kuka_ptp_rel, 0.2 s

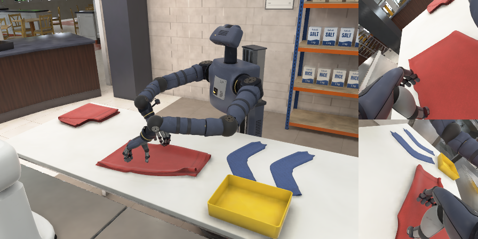R joints 82 3 -82 58 113 -76 -66, 533 102 52, 0 0 -100, -46 89 0, 65, tips 15 7 124, 21 87 125, 4 88 125, -12 88 122, -28 89 109. L joints 74 36 -63 62 84 -64 -24, 698 227 57, 0 0 -100, -73 69 0, 65, tips 15 -7 124, 21 -87 125, 4 -88 125, -12 -88 121, -28 -89 109. Torso joints 583. Base. Camera 1025 1407 783, -38 -83 -41, -90 43 -4

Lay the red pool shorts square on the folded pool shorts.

R: PTP_REL {A1 -0.86, A2 -1.45, A3 0.14, A4 -2.69, A5 0.24, A6 -2.07, A7 -4.52}
R: GRIP(65.5)
L: PTP_REL {A1 -0.06, A2 -3.04, A3 0.92, A4 -6.15, A5 3.20, A6 -1.78, A7 -9.68}
L: GRIP(65.2)
